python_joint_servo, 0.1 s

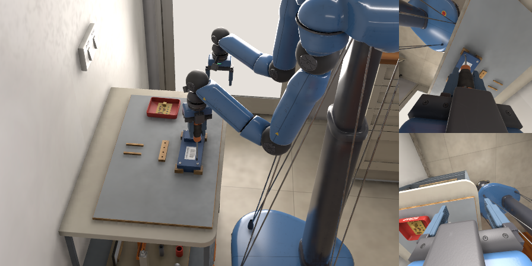R joints 46 -4 100 0 -96 49, 312 -453 102, 0 0 -100, -100 8 0, 86. L joints -34 7 107 0 -114 138, 399 -2 212, 0 0 -100, 97 23 0, 33. Torso joints 829. Base. Camera 377 1392 1468, 1 -74 -67, -100 -1 0
right.servo_j([0.798, -0.067, 1.743, 0.000, -1.677, 0.856])
right.gripper.move(0.086)
left.servo_j([-0.598, 0.123, 1.874, 0.000, -1.994, 2.404])
left.gripper.move(0.033)
torso.move(0.829)
base.move(0.000, 0.000, 0.000)

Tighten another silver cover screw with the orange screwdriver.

left.servo_j([-0.599, 0.116, 1.879, 0.006, -1.998, 2.599])
left.gripper.move(0.000)
